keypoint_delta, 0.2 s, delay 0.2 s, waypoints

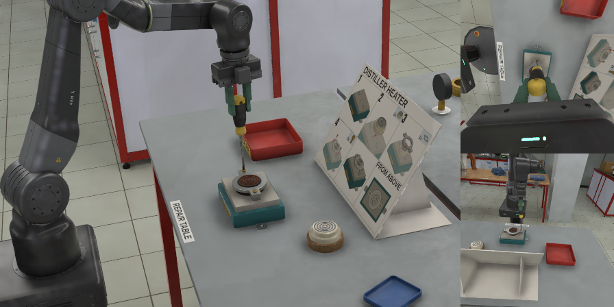R -33 754 1700, 1 100 -2, 90 0 43, 31. Base. Camera 1007, -3 46 89, 100 7 0

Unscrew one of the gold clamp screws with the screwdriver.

R501503501542499506461499500 B500500500
